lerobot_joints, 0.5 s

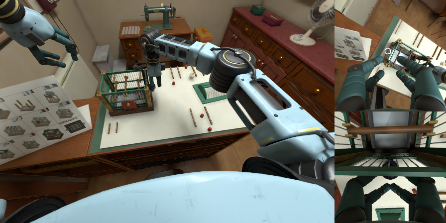R joints 90 3 -94 49 -84 88 -135, 574 -23 127, -4 3 -100, 100 0 -4, 33, tips 19 -24 131, 19 25 131, -19 6 126, -19 -7 125. L joints 85 49 -48 100 76 -114 161, 521 260 351, 37 0 -93, 44 -88 18, 27, tips 19 21 131, 19 -22 131, -19 -21 131, -19 21 131. Torso joints 735. Base. Head -10 57. Camera 123 -11 561, 53 -9 -84, -17 -99 0
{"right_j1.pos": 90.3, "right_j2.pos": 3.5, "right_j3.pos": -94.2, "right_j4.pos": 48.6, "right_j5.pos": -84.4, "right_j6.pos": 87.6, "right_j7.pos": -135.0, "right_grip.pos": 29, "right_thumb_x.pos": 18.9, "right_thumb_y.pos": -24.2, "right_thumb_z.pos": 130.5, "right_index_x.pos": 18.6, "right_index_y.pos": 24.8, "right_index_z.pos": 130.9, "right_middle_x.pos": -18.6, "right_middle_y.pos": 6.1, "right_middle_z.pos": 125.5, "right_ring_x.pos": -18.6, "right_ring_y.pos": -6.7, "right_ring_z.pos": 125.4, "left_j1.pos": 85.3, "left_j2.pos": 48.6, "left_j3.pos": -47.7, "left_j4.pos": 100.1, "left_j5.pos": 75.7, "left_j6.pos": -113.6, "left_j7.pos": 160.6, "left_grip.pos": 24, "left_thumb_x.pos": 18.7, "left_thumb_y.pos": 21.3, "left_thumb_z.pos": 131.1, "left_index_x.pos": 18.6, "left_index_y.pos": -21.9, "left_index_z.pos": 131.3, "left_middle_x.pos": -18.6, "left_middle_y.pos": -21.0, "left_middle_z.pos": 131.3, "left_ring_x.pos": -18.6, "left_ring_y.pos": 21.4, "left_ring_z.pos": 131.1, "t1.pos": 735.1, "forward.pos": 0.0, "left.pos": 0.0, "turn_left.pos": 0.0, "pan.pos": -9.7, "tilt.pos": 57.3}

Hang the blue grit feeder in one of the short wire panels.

{"right_j1.pos": 91.6, "right_j2.pos": 3.6, "right_j3.pos": -93.6, "right_j4.pos": 49.0, "right_j5.pos": -83.9, "right_j6.pos": 88.9, "right_j7.pos": -134.7, "right_grip.pos": 33, "right_thumb_x.pos": 18.9, "right_thumb_y.pos": -27.8, "right_thumb_z.pos": 130.8, "right_index_x.pos": 18.6, "right_index_y.pos": 28.0, "right_index_z.pos": 130.9, "right_middle_x.pos": -18.6, "right_middle_y.pos": 9.3, "right_middle_z.pos": 125.7, "right_ring_x.pos": -18.6, "right_ring_y.pos": -9.9, "right_ring_z.pos": 125.6, "left_j1.pos": 85.3, "left_j2.pos": 48.6, "left_j3.pos": -47.7, "left_j4.pos": 100.2, "left_j5.pos": 75.7, "left_j6.pos": -113.6, "left_j7.pos": 160.6, "left_grip.pos": 24, "left_thumb_x.pos": 18.7, "left_thumb_y.pos": 21.3, "left_thumb_z.pos": 131.2, "left_index_x.pos": 18.6, "left_index_y.pos": -22.5, "left_index_z.pos": 131.4, "left_middle_x.pos": -18.6, "left_middle_y.pos": -21.2, "left_middle_z.pos": 131.3, "left_ring_x.pos": -18.6, "left_ring_y.pos": 21.1, "left_ring_z.pos": 131.1, "t1.pos": 735.0, "forward.pos": 0.1, "left.pos": 0.0, "turn_left.pos": 0.0, "pan.pos": -9.7, "tilt.pos": 57.3}
